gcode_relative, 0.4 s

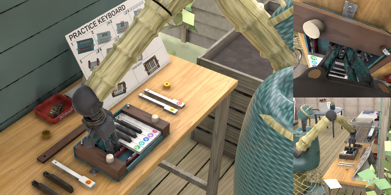R 545 222 34, -2 -31 -95, 100 -1 -2, 24. Camera -189 1018 1049, 47 -64 -61, -80 -60 0

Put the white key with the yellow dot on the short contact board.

G91 G1 X-1.0 Y-5.1 Z36.9 A0.4 B-0.1 C0.0 S58.0
